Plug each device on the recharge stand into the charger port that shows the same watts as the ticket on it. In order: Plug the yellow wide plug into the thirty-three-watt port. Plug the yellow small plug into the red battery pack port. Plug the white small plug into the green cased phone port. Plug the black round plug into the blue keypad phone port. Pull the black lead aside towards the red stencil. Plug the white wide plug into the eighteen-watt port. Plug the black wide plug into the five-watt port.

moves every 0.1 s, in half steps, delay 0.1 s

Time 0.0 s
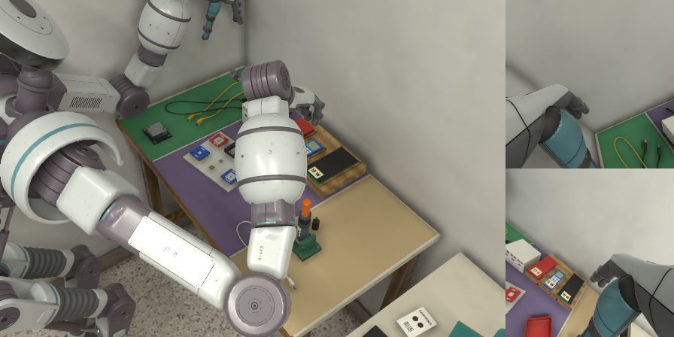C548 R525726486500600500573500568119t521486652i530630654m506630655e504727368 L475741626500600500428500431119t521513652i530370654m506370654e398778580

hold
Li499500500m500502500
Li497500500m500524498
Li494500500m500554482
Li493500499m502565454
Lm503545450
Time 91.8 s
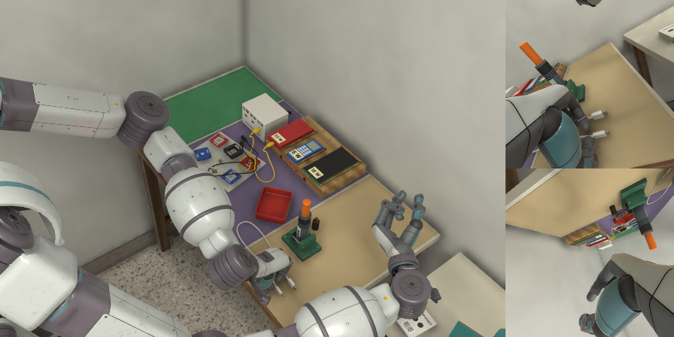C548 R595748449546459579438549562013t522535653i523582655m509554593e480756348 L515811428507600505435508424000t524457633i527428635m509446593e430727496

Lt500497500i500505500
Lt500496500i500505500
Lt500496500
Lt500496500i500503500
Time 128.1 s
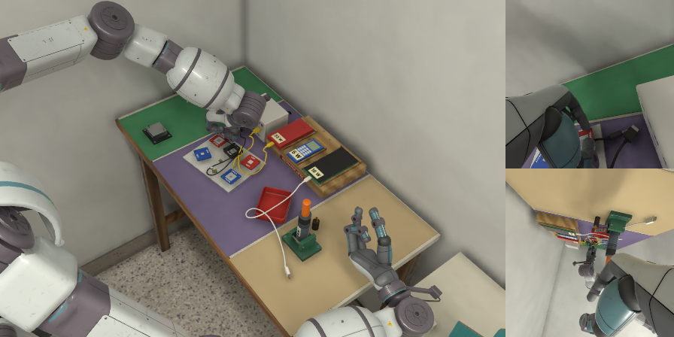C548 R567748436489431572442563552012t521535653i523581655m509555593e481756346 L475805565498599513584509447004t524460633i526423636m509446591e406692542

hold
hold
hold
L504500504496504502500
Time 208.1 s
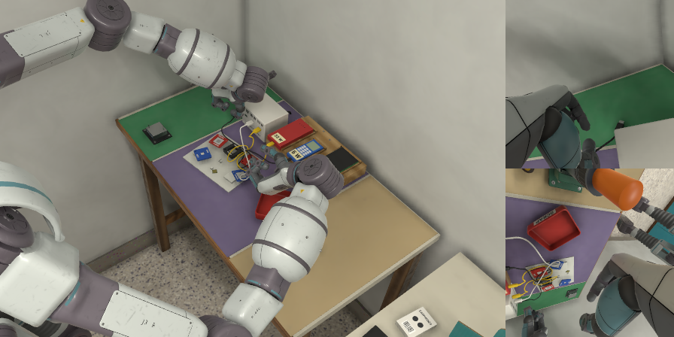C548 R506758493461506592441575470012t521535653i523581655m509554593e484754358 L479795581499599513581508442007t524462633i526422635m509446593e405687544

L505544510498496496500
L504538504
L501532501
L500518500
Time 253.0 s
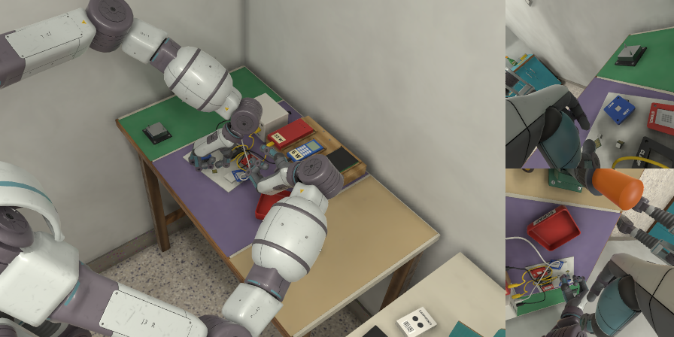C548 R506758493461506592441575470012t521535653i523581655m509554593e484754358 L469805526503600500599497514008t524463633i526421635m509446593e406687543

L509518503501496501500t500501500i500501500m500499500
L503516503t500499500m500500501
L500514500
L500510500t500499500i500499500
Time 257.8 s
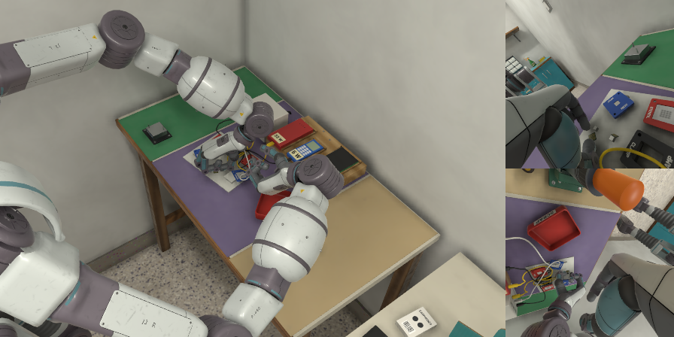C548 R506758493461506592441575470012t521535653i523581655m509554593e484754358 L471809527492600498597508523007t524462633i526422636m509446593e413695535

L500512500
L500510500
L500506500
hold
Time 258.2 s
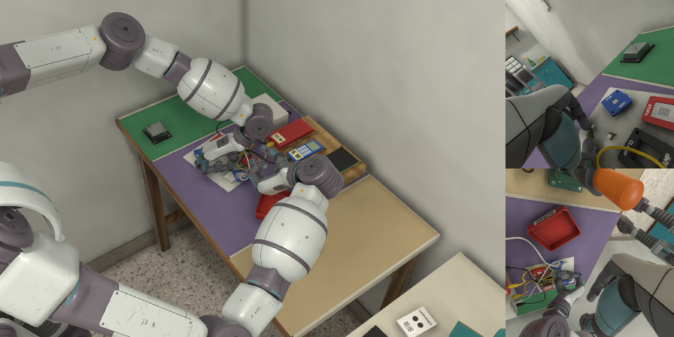C548 R506758493461506592441575470012t521535653i523581655m509554593e484754358 L471810527492600498597508523007t524461633i526422636m509446593e413696535

hold
Lt500497501i500504500
Lt500496501i500505500
L499506499i501505500
Lt500496500i501505500
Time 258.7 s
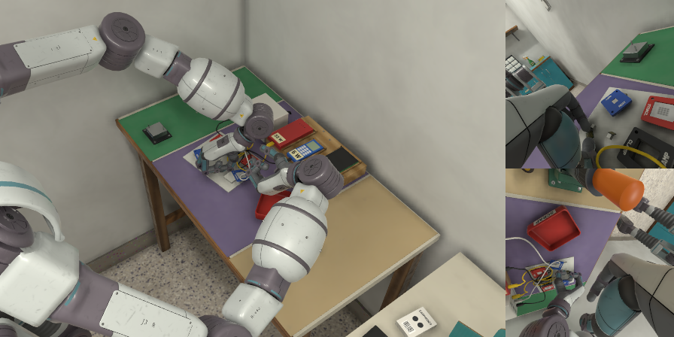C548 R506758493461506592441575470012t521535653i523581655m509554593e484754358 L472810527492600499597508523003t524459633i527426636m509446593e413696535

Li500501500
Lt500497500
Lt500500499i500502499
Lt501499499i501504498m500500497
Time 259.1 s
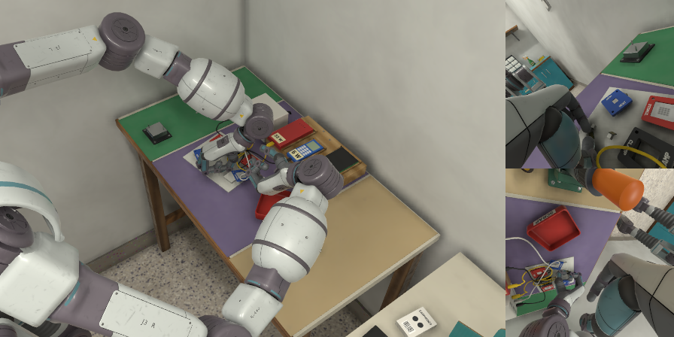C548 R506758493461506592441575470012t521535653i523581655m509554593e484754358 L471810527492600499597508523000t524457633i527427636m509446593e413696535

Lm500501496
Lt500498500m500500496
Lt500497499i500502500m500500496
Li500501500m500500496
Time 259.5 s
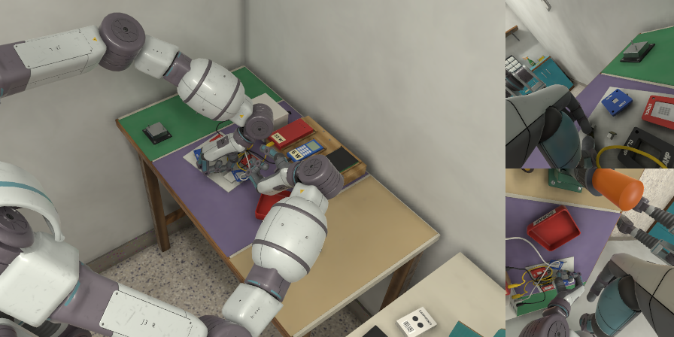C548 R506758493461506592441575470012t521535653i523581655m509554593e484754358 L471810527492600499597508523000t524457632i528431634m509446588e414696535

Lt500498500i500501500m500500496
Lm500500496
Lt500498500i500501501m500500496
Lm500499497
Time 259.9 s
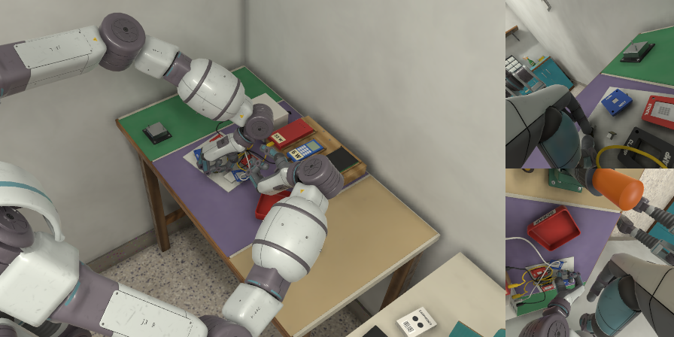C548 R506758493461506592441575470012t521535653i523581655m509554593e484754358 L471810527492600498597508523000t524456632i528432633m509446583e414696535

hold
Lt500497500i500501500
hold
hold
L497504497500490500500i500501501
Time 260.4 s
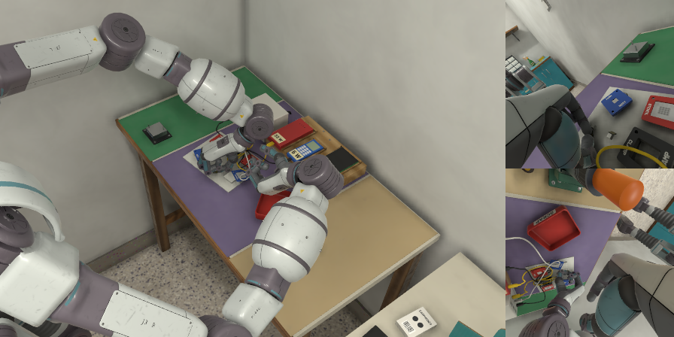C548 R506758493461506592441575470012t521535653i523581655m509554593e484754358 L471810527492600499597508523000t524454632i528434633m509445581e414696535

L496504496499480499500
L494504497499476499500t500498500
L496504499500474497500i500501500
L497504497501474499500
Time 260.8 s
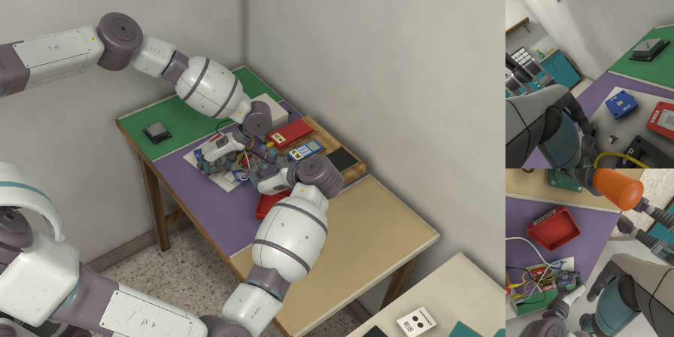C548 R506758493461506592441575470012t521535653i523581655m509554593e484754358 L471810526493600498593507536000t524454632i528436633m509445581e412697536

L497504497500476500500t501498499
hold
L499504499499494499500
hold
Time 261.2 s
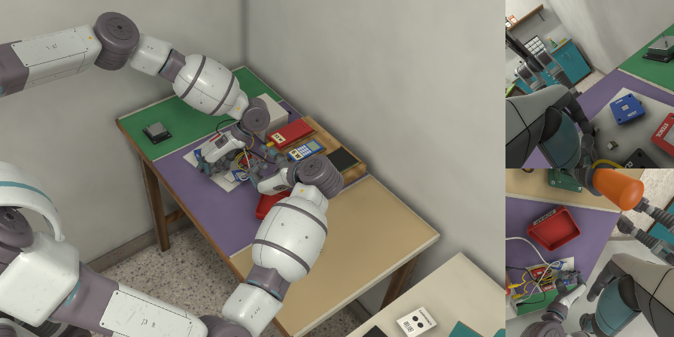C548 R506758493461506592441575470012t521535653i523581655m509554593e484754358 L471810526494600497588507548000t524453632i528436633m509445581e409697538

hold
hold
L499504499500488500500
L500504497500478500500
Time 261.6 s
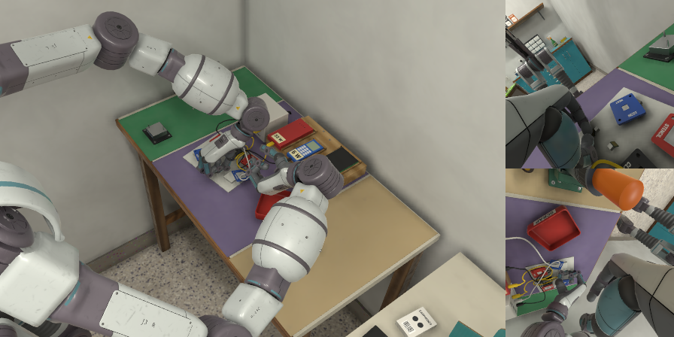C548 R506758493461506592441575470012t521535653i523581655m509554593e484754358 L471810526494600497587506549000t524453632i528436633m509445581e409697539

L500504497500472500500
L500502497500472500500
L500502497499470499500t500498500e482500513
L500504497500470497500
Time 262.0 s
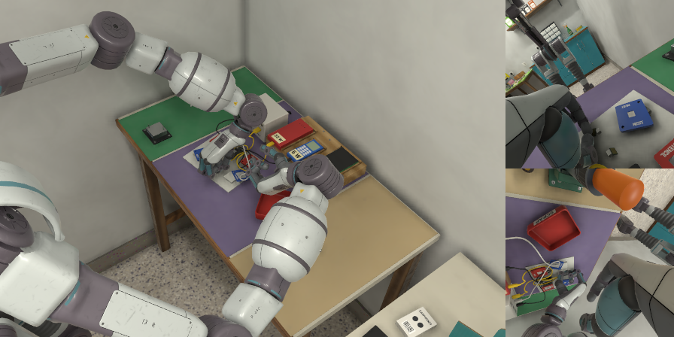C548 R506758493461506592441575470012t521535653i523581655m509554593e484754358 L471810525495600497576506565000t524453632i528436633m509445581e406698540

L500502497501472499500
L501504496500472500500
L501504496499472499500
L500504497499474499500
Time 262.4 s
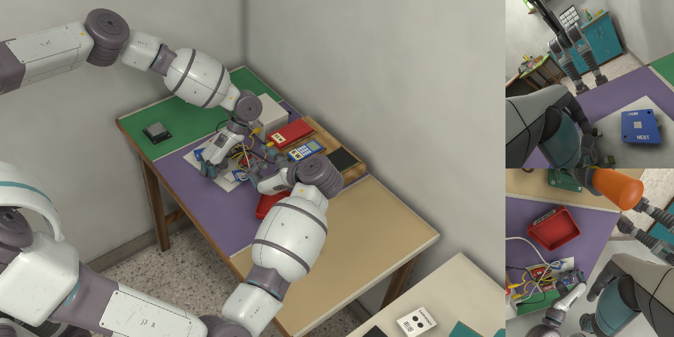C548 R506758493461506592441575470012t521535653i523581655m509554593e484754358 L471810525496600497560505580000t524453632i528436633m509445581e402698543

L500504500499482499500
L500504500t501498499
Li500501501
L501504499500500500500
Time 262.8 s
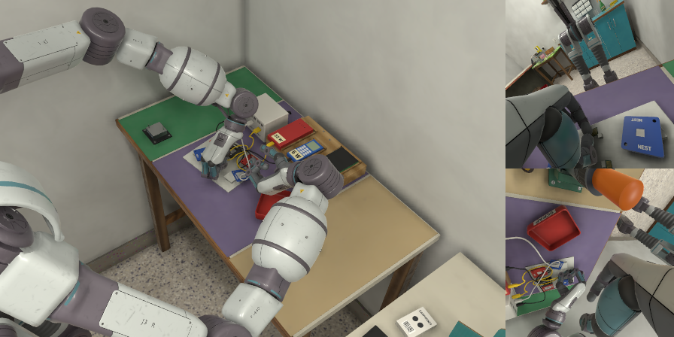C548 R506758493461506592441575470012t521535653i523581655m509554593e484754358 L471810525497600496552505585000t524453632i528436633m509445581e399699545

L500500500
L500488500
L500474503501502499500
L502462513503506497500t500497499
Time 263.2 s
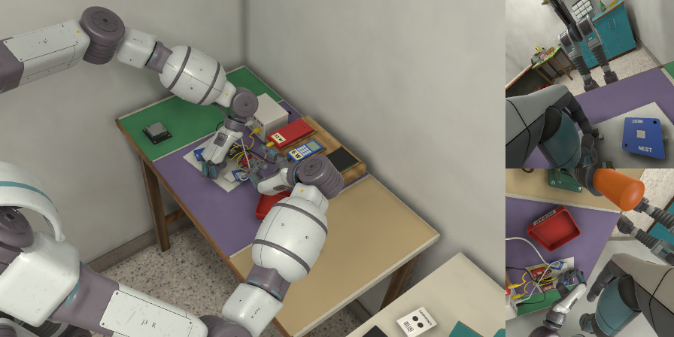C548 R506758493461506592441575470012t521535653i523581655m509554593e484754358 L471809524497600496552505585000t524453632i528436634m509445581e398698546

L501458523504512496500i500501499
L502452538508520494500i500502499
L504448548510524493500
L504454545510522493500
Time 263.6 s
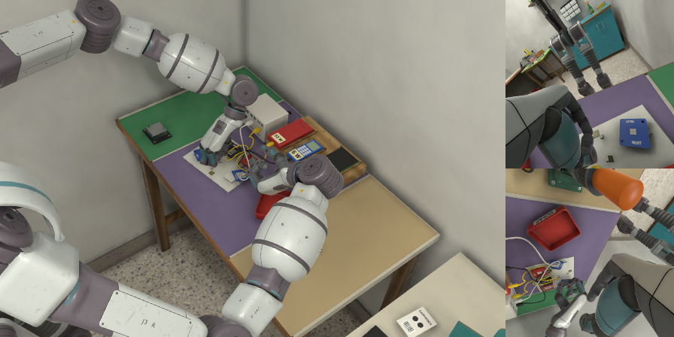C548 R506758493461506592441575470012t521535653i523581655m509554593e484754358 L472799531501600501561498579000t524452632i528436634m509445581e397691548

L502470532507516496500
L500484517504508498500t501499500i500500501m500500501
Lm500500502
Li500501500m500501503
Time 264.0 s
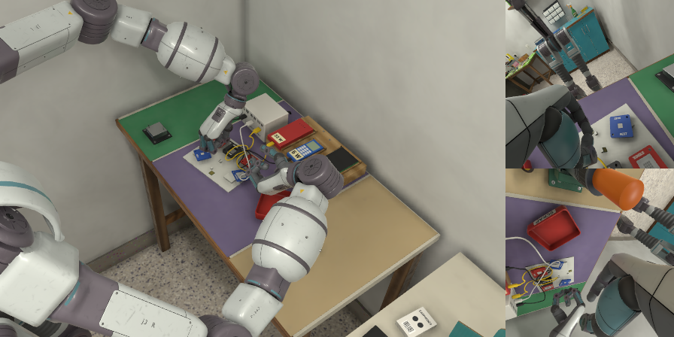C548 R506758493461506592441575470012t521535653i523581655m509554593e484754358 L472793537505600505568493573000t524453633i528436635m509445581e396685550

Lt500498499m500501503
hold
L500500500
hold
R500500500 Lt501499501i500500502
Lt501506508i497488512m500500502
Lt499527519i494464520m500500503
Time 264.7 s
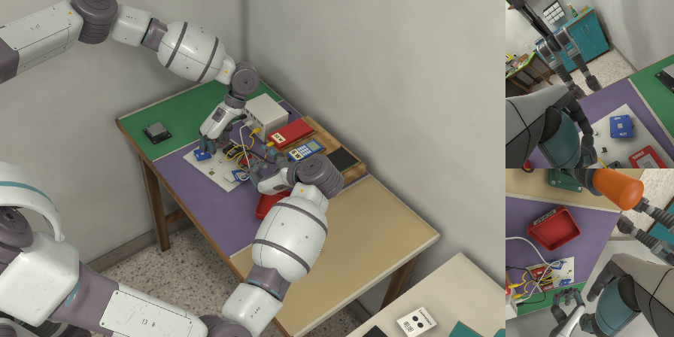C548 R506758493461506592441575470012t521535653i523581655m509554593e484754358 L472793537504600505568493573000t524453633i528436636m509446585e396685550

Lt494549518i494446515m500500506
Lt497545510i498454504m500500506
Lt501531500i500476497
Lt501515497i500490497
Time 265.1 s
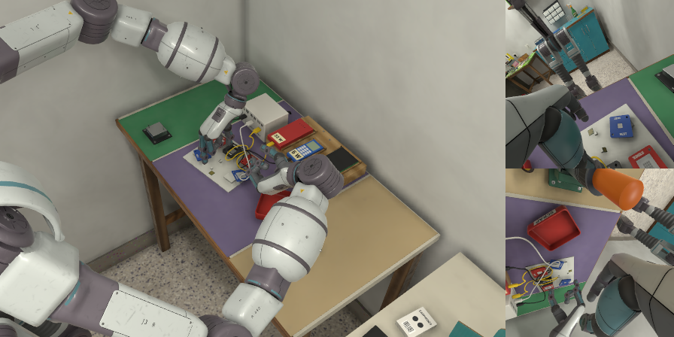C548 R506758493461506592441575470012t521535653i523581655m509554593e484754358 L472793537504600505568493573064t520498655i521381656m509446591e396685550

hold
hold
Li500496499
Lt500492502i500503501
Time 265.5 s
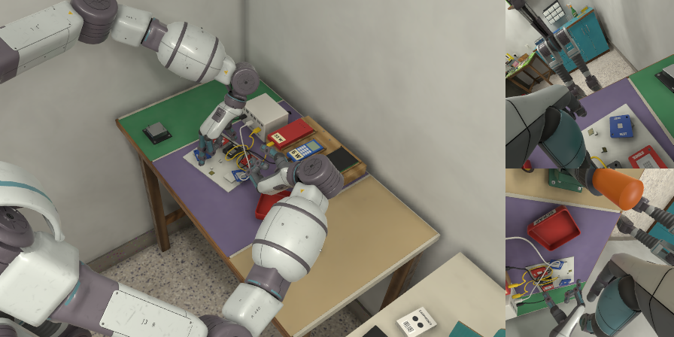C548 R506758493461506592441575470012t521535653i523581655m509554593e484754358 L472793537504600505568493573082t521513652i521374654m509446592e396685550

Lt500489501i500508501
Lt500487501i500511501
Lt500489500i500510500
Lt500489500i500509500
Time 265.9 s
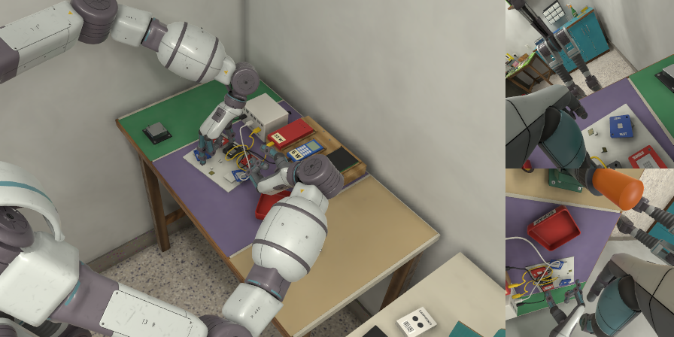C548 R506758493461506592441575470012t521535653i523581655m509554593e484754358 L472793537504600505568493573065t521500653i521383655m509446592e396685550

Lt500489500i500509500
Lt500489500i500510500
Lt500489500i500510500
Lt500490500i500511500
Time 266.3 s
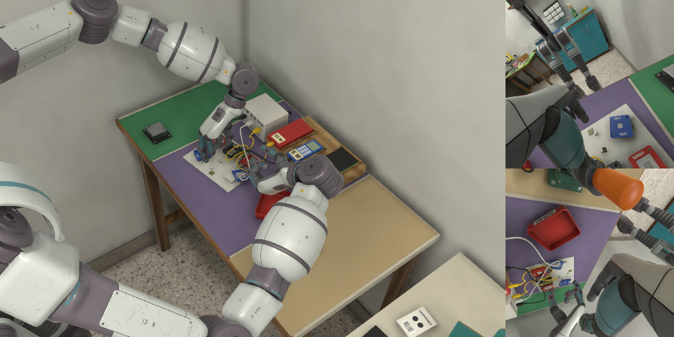C548 R506758493461506592441575470012t521535653i523581655m509554593e484754358 L472793537504600505568493573048t521488653i522394655m509446592e396685550

Lt500491500i500511500
Lt500491500i501511500
Lt500491500i501510500
Lt500491500i501510500
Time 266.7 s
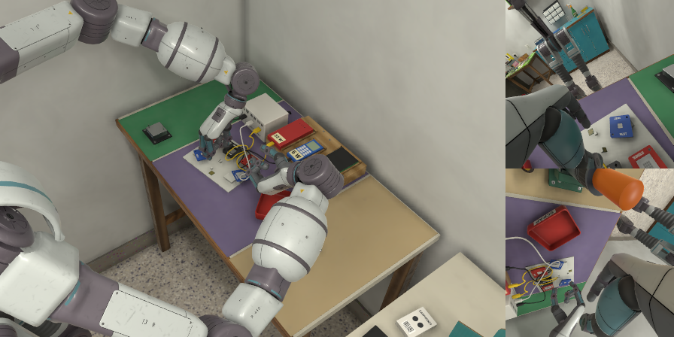C548 R506758493461506592441575470012t521535653i523581655m509554593e484754358 L472793537504600505568493573028t521476653i522408655m509446592e396685550

Lt500490500i501510500
Lt500490500i500506500
Lt500496500i501505500
Lt500497500
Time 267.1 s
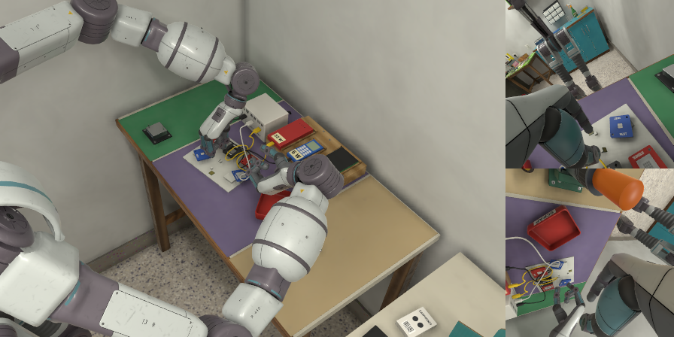C548 R506758493461506592441575470012t521535653i523581655m509554593e484754358 L472793537504600505568493573009t521463653i523420655m509446592e396685550

Lt500498499i500505499
L500502500t500499500i500501500
L500506500t500499500
L501510501
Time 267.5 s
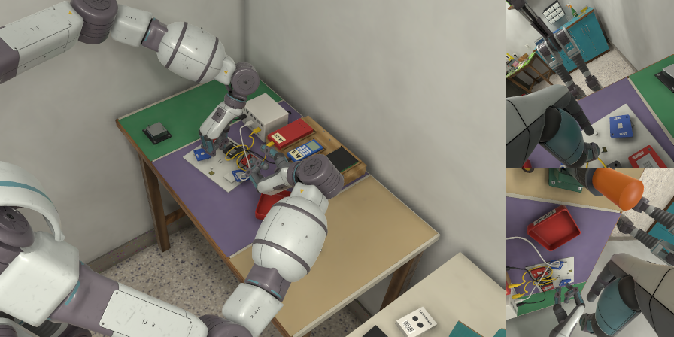C548 R506758493461506592441575470012t521535653i523581655m509554593e484754358 L472793537504600505568493573005t522461653i524424655m509446592e396685550

L500510503
L500510503
L500510503
L500512503
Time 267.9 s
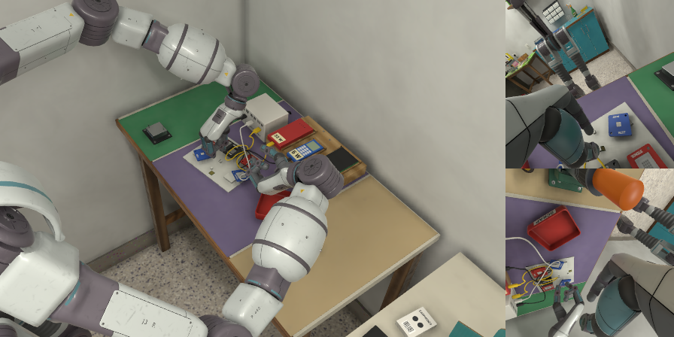C548 R506758493461506592441575470012t521535653i523581655m509554593e484754358 L473795537504600505568493573005t522461653i524423655m509446592e396686549

L500512503
L501512501
L501510501
L501510501
